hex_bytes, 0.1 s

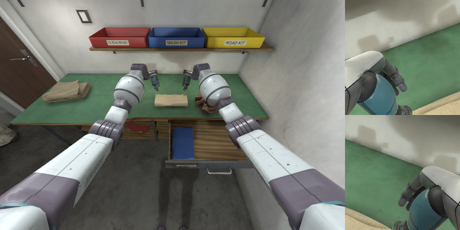R 101 562 812, -28 96 3, 0 -3 100, 32, tips 21 32 153, 30 84 154, 6 84 154. L -129 564 811, 27 96 2, 0 2 -100, 32, tips 21 -32 153, 30 -84 155, 6 -85 154. Base. Head 0 49. Camera 1463, 0 75 66, 100 0 0

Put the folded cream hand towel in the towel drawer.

8118017BD7D27FD7F4BA38008008008008008008008008008117F67BF82A7FC80DBB0800800800800800800800800800800800800800800
